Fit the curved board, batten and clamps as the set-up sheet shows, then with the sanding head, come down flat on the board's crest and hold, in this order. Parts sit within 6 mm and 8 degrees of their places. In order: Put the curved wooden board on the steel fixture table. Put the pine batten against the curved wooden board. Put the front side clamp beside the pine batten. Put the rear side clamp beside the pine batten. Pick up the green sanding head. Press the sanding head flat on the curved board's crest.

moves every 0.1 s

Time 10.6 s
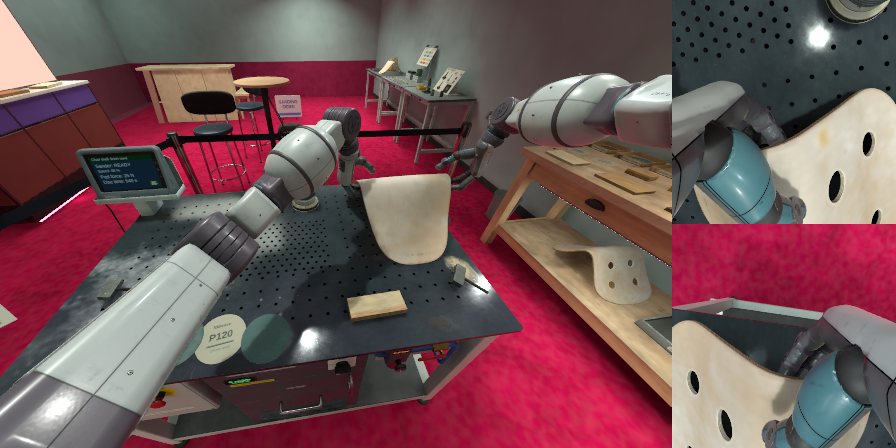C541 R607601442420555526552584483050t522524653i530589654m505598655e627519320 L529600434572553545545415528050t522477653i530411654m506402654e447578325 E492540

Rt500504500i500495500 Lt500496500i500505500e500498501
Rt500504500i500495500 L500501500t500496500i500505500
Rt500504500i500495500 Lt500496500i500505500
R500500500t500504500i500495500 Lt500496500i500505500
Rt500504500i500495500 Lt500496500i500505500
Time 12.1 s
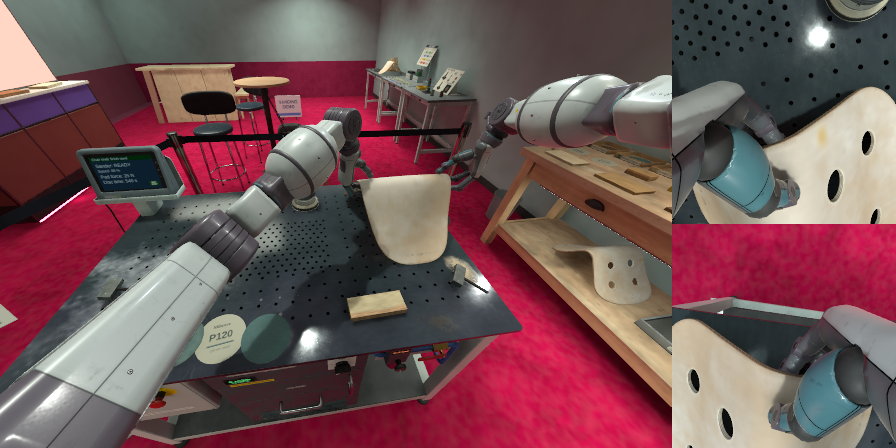C541 R606601442420555526552584483026t522542653i530579655m505598655e627519320 L529601434572553545545415528027t522458653i530420655m506402654e447577326 E492540

Rt500504500 Lt500496500
Rt500504500 Lt500496500
Rt500504500 Lt500496500
Rt500504500 Lt500496500
Rt500503499i500496499m501498500 Lt500497499i500504499m500501500
Rt501508497i500492498m501496499 Lt501489495i500510497m500505499
Rt501512495i500490497m500495499 Lt502480491i500516495m500508498
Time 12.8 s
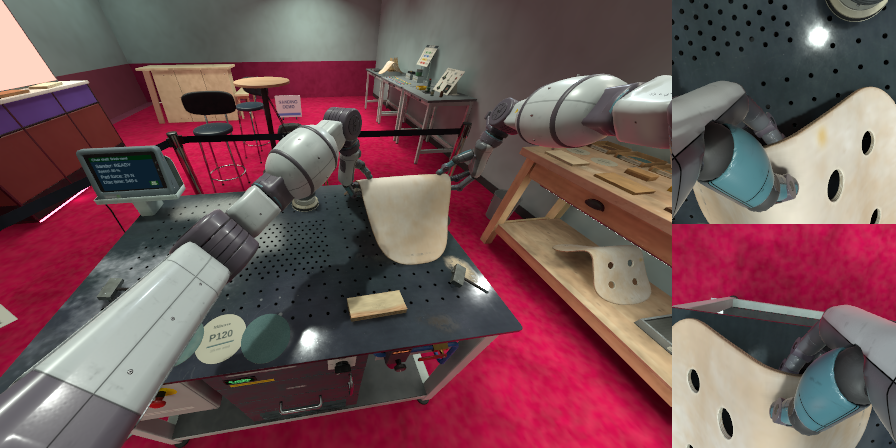C541 R606601442420555526552584483020t522547653i530577655m506596654e627519320 L529601434572553545545415528021t522453653i530421654m506403654e447577326 E492540

Rt501512495 Lt502478491i500516495
Rt501514495i500490497m500497500 Lt501481492m500504499
Rt501515494i500489496m500497499
Rt501517493i500487496
Rt502520492i499486495m500497499 Lt501482493
hold
Ri499485495
L500499500
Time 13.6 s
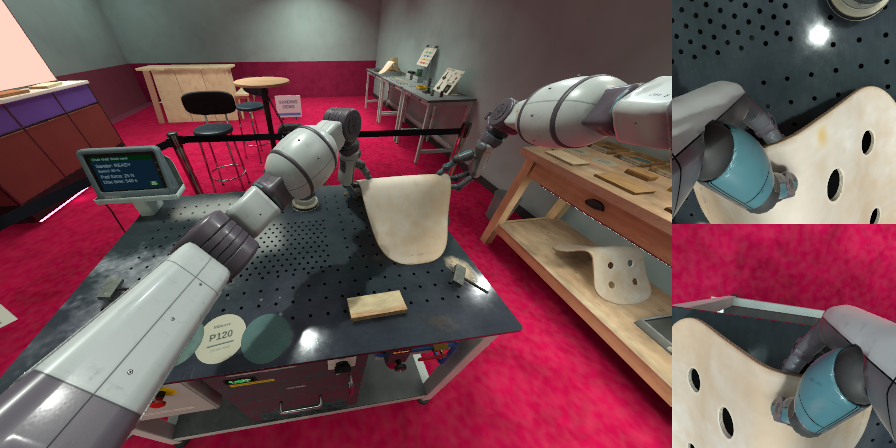C541 R606601442420554526551584483013t522549652i529576654m506590653e627519320 L529601434572553545544415529014t523450652i530422654m506410652e447577326 E492540

R501496500 L500495500
R501490500 L500490500
R500480500 L500481499
R500471499 L499472498t500483493i499518494m500501500
R500467498t501517493i500482494 L498467497
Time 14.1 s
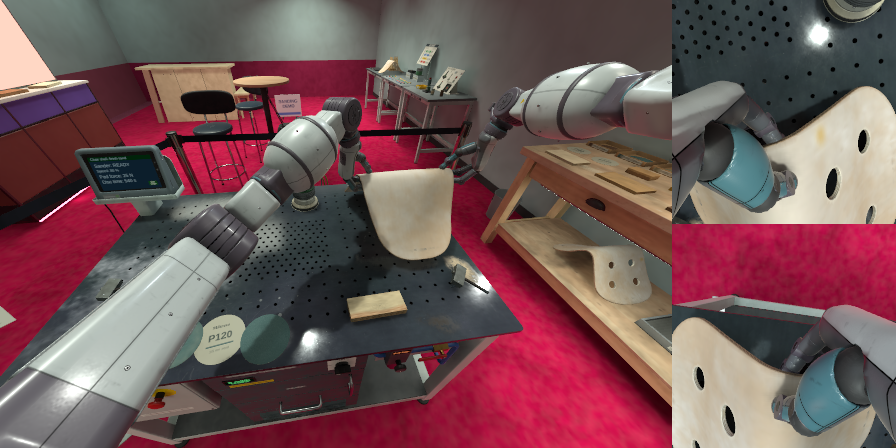C541 R606593441420554526551584483012t522551651i529577654m506590653e627516319 L529593434572553545544415529013t523449651i529421654m506410652e447575326 E492540

R500469497e501489496 L499469497e498477505
R501476499 L499477499e495477505
R501485500 L499484500e494481504
R500494500 L499493500e497490502
Lt500484494
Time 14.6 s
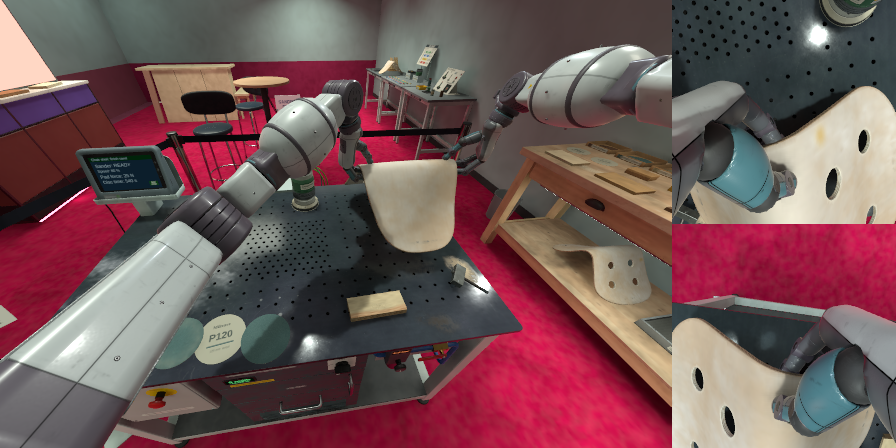C541 R606586441420554526551584482012t522551651i529577654m506590653e627513318 L529585434572553545544415529012t523449651i529421654m506411652e445566328 E492540

hold
hold
hold
R501498499500500498500 L499498498500501502500
L499499499
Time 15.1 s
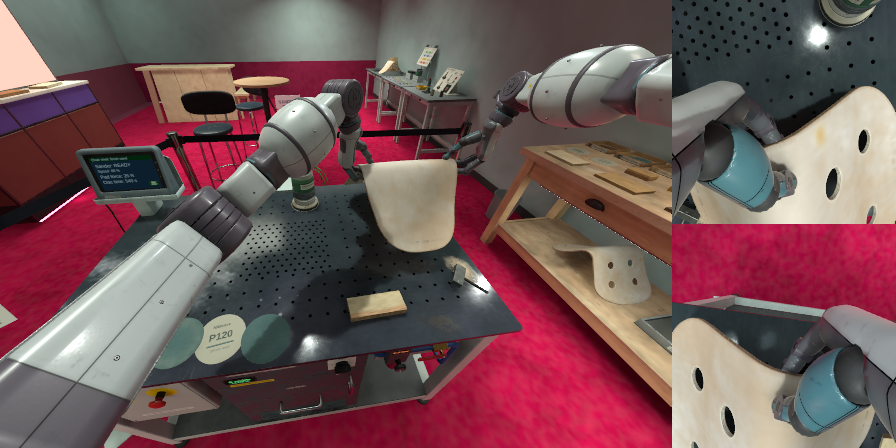C541 R606585442420554526551584482012t522551651i529577654m506590653e627513318 L529585434572553544545415528012t523449651i529421654m506411652e445566328 E492540

Rt501516494 B500501499
Lt499485494 B500503498
B499506497
B499509495
R499497498 B498511493
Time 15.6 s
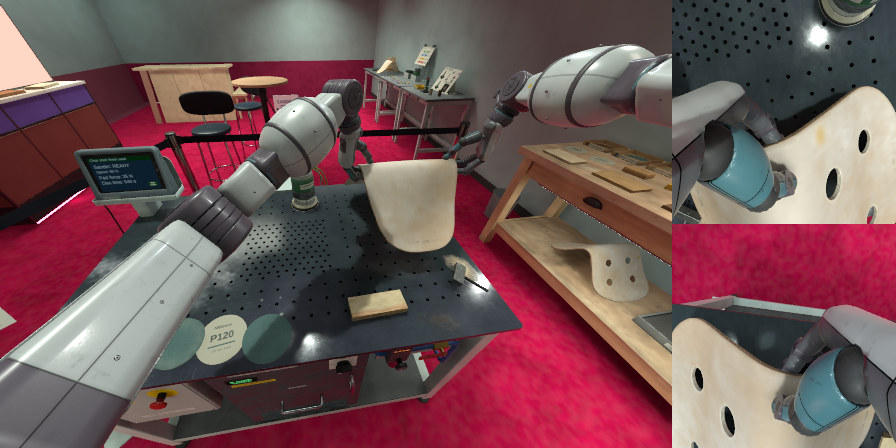C541 R606586442420554526551584482012t522551651i529577654m506590653e627513318 L529585434572553544545415529013t523449651i529421654m506411652e445566328 E492540

R499497498501500498500 B498513492
B498515491
B498518490
B498521488
B497523486
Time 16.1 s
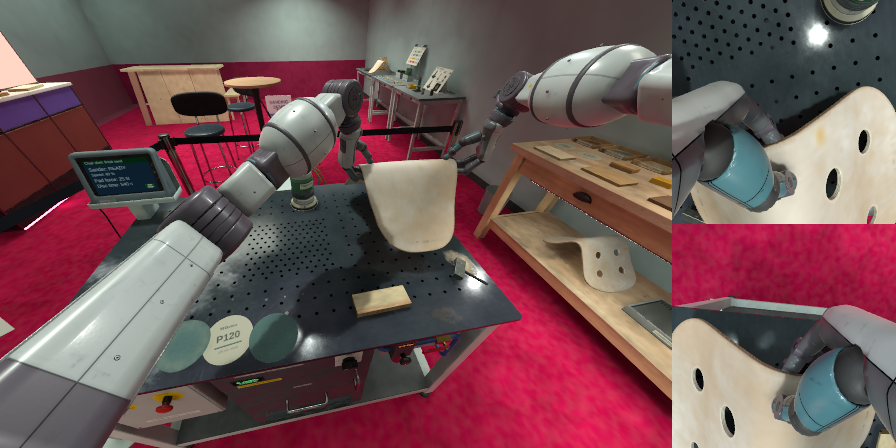C541 R606586442420554526551584483012t522551651i529577654m506590653e628512318 L529585434572553544545415529013t523449651i529421654m506411652e446566328 E492540

B497525485
Lt498485494 B497526484
B497528483
B496530482
Rt500515494i500481493 B496533481
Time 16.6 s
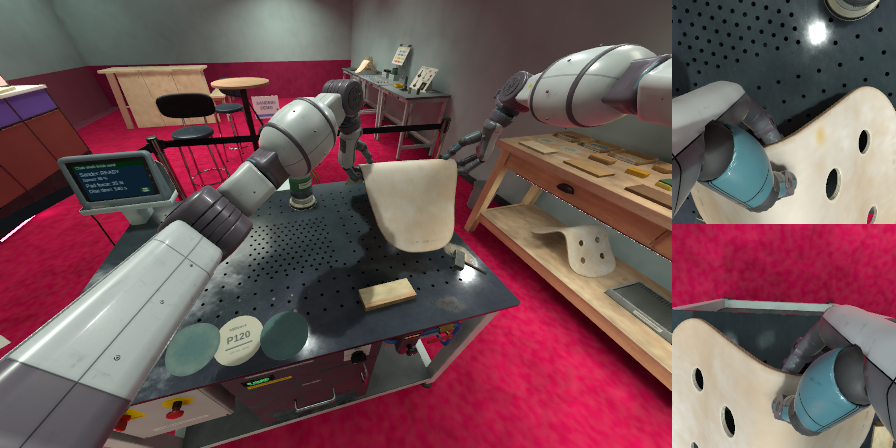C541 R606586442420554526551584483012t522551651i529577654m506590653e628512319 L529585434572553544545415529013t522449651i529421654m506411652e446566328 E492540

B496534480
B496536479
B496537478
B495538477
Lt497486494i501519493 B495539476
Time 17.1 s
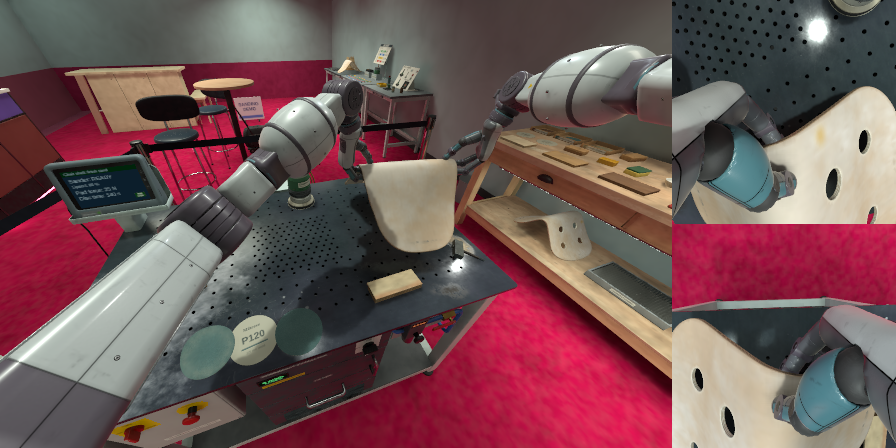C541 R606586442420554526551584483012t522551651i529577654m506590653e628512319 L529585434572553545545415529013t522449651i529421654m506411652e446566328 E492540

B495541476
B496542475
B496542475
B495543474
B495543474
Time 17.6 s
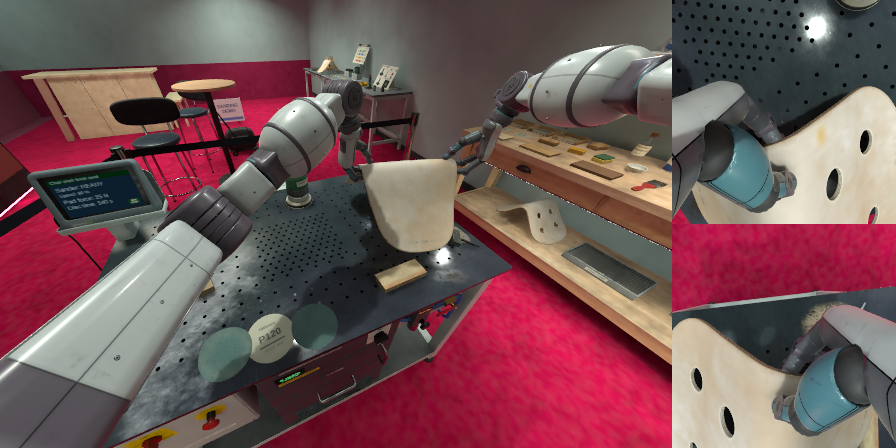C541 R606586442420554526551584483012t522551651i529577654m506590653e629512319 L529585434572553545544415529013t522449651i529421654m506411652e446566328 E492540

B495544474
B495544474
B495544474
B495544474
B495543474
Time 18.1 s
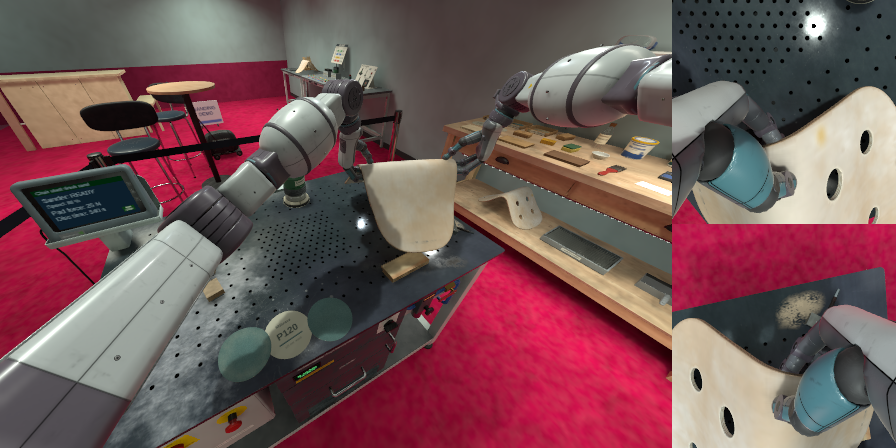C541 R606585442420554526551584483012t522551651i529577654m506590653e629512320 L529585434572553545544415529013t522449651i529421654m506411652e447566328 E492540

B495543474
B496543475
Rt500514495m500498500 B496542475
B495541475
B495540476
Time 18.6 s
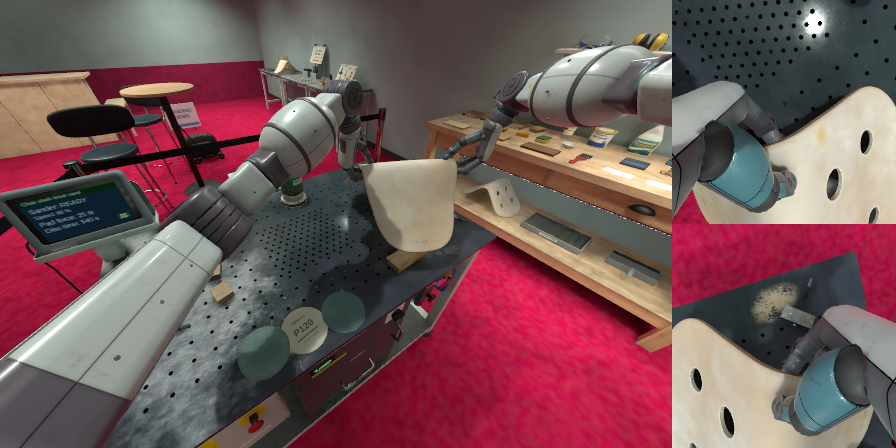C541 R606586442420554526551584483012t522551652i529577654m506589653e629512319 L529585434572553545544415529013t522449651i529421654m506411652e447566328 E492540

B495539477
B496538478
B496537478
Lt496487495i500519494 B496535479
B496533480
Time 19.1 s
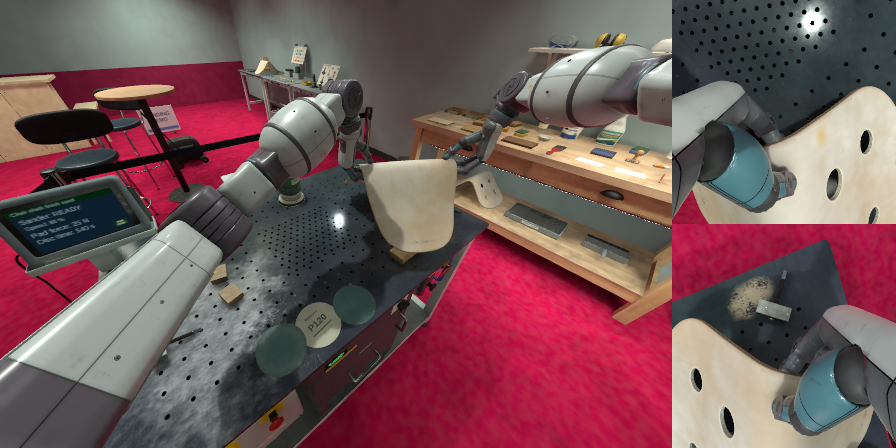C541 R606585442420554526551584483012t522551652i529577654m506589653e629512319 L529585434572553545544415529013t522449651i529421654m506411652e446566328 E492540

B496532481
B496530482
B497528483
B497526485
B497524486
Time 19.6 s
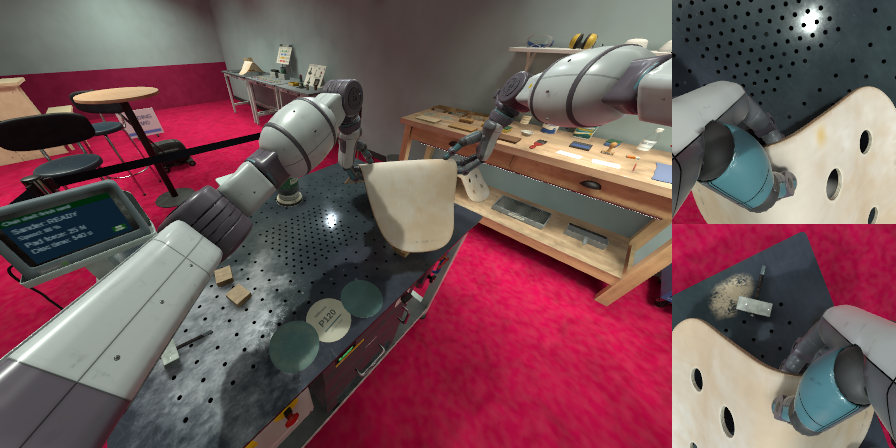C541 R606585442420554526551584483012t522551652i529577654m506589653e628512319 L529585434572553545544415529013t522449651i529421654m506411652e446566328 E492540

B497522487
B498520488
B498517489
B498515491
B498512493
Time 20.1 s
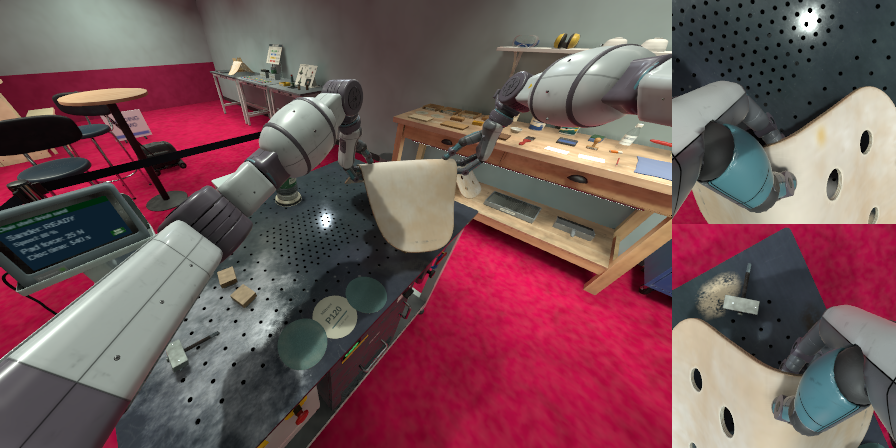C541 R606585442420554526551584483012t522551652i529577654m506589653e628512318 L529585434572553545544415529013t522449651i529421654m506411652e446566328 E492540

B499510494
B499508495
hold
B500503499
hold
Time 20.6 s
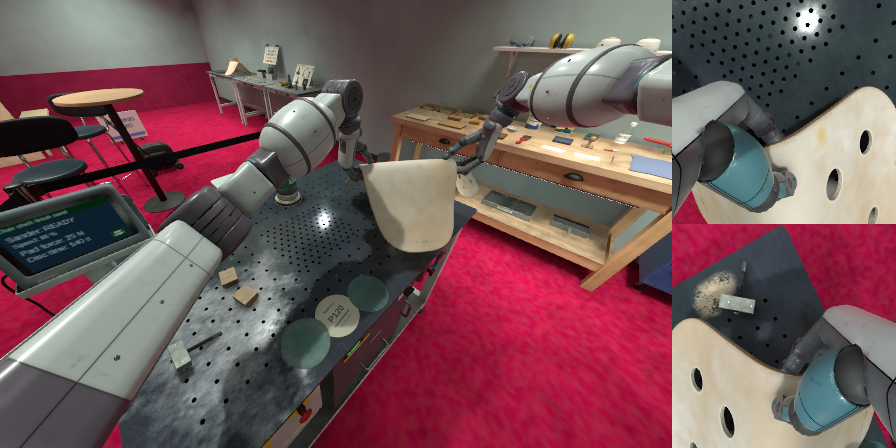C541 R606585442420554526551584483012t522551652i529577654m506589653e628512318 L529585434572553545544415529013t522449651i529421654m506411652e446566328 E492540

hold
hold
hold
R494498493501502499500 L493498498500502501500
R485498487501504499500 L484498498500504501500i500520493
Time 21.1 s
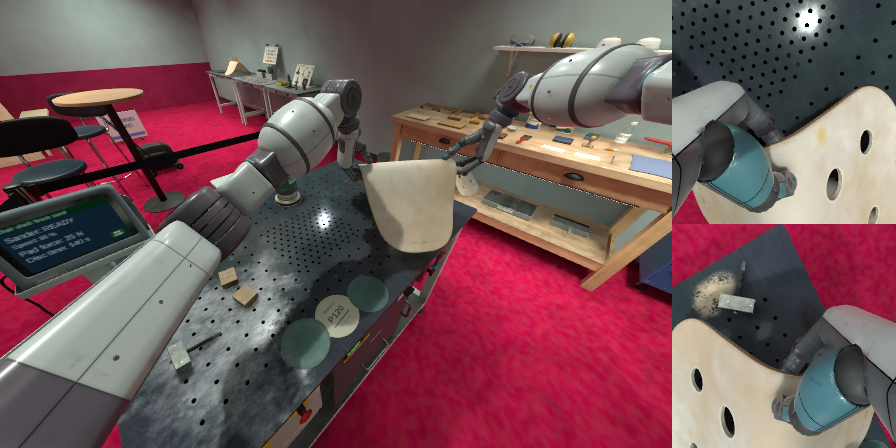C541 R604586440420554528550584482012t522551652i529577654m506589653e628512317 L527585434573553544545415529013t522449651i529421654m506411652e445566328 E492540

R473497478500507499500 L470498498500507501500
R463495471500509498500 L460496498500510502500
R454496465500511498500t500513495i500480493m500499499 L453497498500512502500
R452497463500511498500 L452497498501513501500
R451498463499512498500 L452498499501513502500e470498494
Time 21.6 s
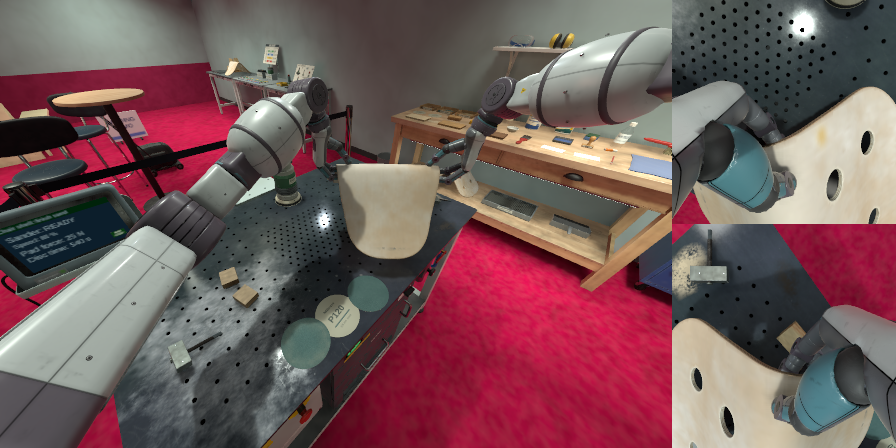C541 R584585427426553542547585474012t522551652i530577654m506589652e636499305 L508585433580553530549415520013t522449651i529421654m506411652e433568327 E492540

R451498464499512498500 L453498499501513502500e471494496
R450498464499512498500 L454497499500513502500e475492495
R449498464500511498500 L454498499500513502500e478493494
R449498464500511498500e479467497 L454497499501513502500e477488495
R450499465499511498500e481476500 L456498499501512502500e476484495
